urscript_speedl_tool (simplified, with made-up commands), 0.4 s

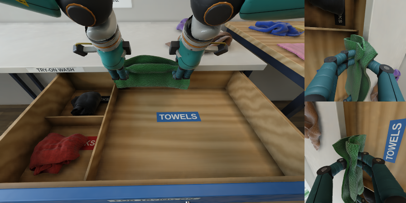R 84 211 346, -2 83 56, 2 56 -83, 6, tips 0 -19 146, 12 4 146, -12 6 146. L -95 211 346, -2 83 56, -2 -56 83, 7, tips 0 19 146, 12 -6 146, -12 -6 145. Base. Head 0 46. Camera 1043, 0 72 70, 100 0 0

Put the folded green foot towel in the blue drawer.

right: speedl(in_tool([0.000, 0.062, 0.090, 0.14, 0.02, 0.01]), a=5)
right: rq_move(255)
right: set_thumb([0.000, 0.000, 0.000])
right: set_index([0.000, 0.000, 0.000])
right: set_middle([0.000, 0.000, 0.000])
left: speedl(in_tool([0.000, -0.063, 0.089, -0.15, 0.00, 0.00]), a=5)
left: rq_move(255)
left: set_thumb([0.000, 0.000, 0.000])
left: set_index([0.000, 0.000, 0.000])
left: set_middle([0.000, 0.000, 0.000])
set_base([0.000, 0.000, 0.000])
set_head([0.00, 0.00])
